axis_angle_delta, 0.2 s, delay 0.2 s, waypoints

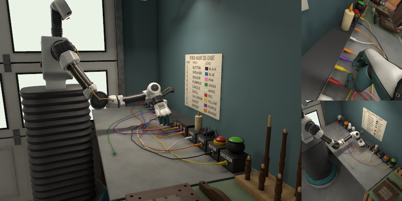R 510 -498 39, 25 -1 -97, -18 -98 -4, 12, tips 18 28 107, 17 66 108, 6 44 73, -10 41 64, -21 39 58. Base. Camera -91 -1546 419, 42 89 -19, 90 -43 -2

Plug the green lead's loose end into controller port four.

position: -2.8 0.4 0.8; rotation: 0.10 0.28 -0.95 0.8; gripper: 1.0; thumb: 0.0 0.1 0.0; index: 0.0 -0.2 0.0; middle: 0.0 0.0 0.1; ring: 0.0 -0.1 0.1; little: 0.0 0.0 0.1
base: 0.0 0.1 0.0
